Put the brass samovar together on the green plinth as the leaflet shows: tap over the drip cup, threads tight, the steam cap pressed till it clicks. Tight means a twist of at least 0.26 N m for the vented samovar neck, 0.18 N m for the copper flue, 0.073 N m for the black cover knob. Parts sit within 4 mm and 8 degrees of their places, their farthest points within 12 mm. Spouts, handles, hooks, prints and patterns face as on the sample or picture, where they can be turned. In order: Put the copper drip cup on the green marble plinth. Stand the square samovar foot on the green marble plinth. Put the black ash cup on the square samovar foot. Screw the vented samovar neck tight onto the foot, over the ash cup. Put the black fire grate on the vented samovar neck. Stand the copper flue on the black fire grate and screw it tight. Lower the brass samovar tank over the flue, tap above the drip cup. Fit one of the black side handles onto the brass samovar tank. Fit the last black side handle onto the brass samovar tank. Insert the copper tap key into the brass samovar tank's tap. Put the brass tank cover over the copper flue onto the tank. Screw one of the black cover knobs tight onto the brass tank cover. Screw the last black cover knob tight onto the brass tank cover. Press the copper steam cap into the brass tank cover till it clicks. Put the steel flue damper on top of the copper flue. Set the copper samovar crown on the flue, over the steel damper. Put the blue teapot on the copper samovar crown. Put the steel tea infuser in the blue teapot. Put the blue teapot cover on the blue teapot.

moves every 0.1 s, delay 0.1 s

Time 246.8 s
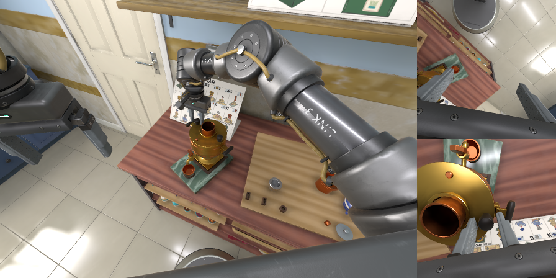C549 R486626383500600500408500539035e523535331 L439561293500600500401500485110e379487270

hold
hold
hold
hold
R500500499500522499500
R500500499500544499500
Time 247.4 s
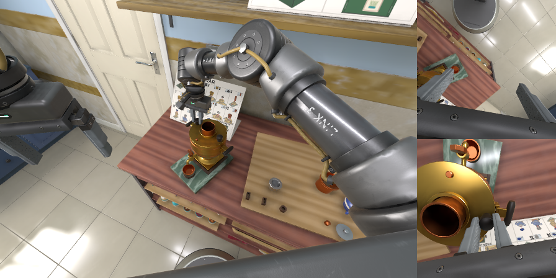C549 R486626383499600500408499539023e524535332 L439561293500600500401500485110e379487270

R500500499500559499500
R501500499500561499500
R501500499500561499500e492521499
R501500499500559499500
R500500498499560500500e492515497
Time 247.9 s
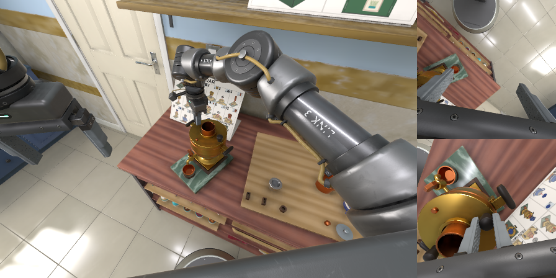C549 R486626383500600500469500595023e523541332 L439561293500600500401500485110e379487270

R500500498500560500500e495509498
R500500498500560500500e498504499
R501500498500560500500e499503499
R501500499500560500500e500500499
R500500499500560500500e500499499
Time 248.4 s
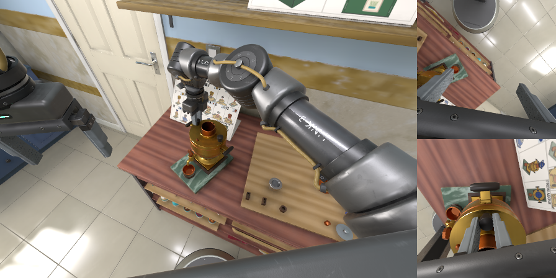C549 R486626383500600500563500578023e521545331 L439562293500600500401500485110e379487270

R500500499500560500500e500500499
R500500499500560500500e500500499
R500500499500560500500e500500499
R500500500500560499500e497499500
R500500500500560499500e497499499
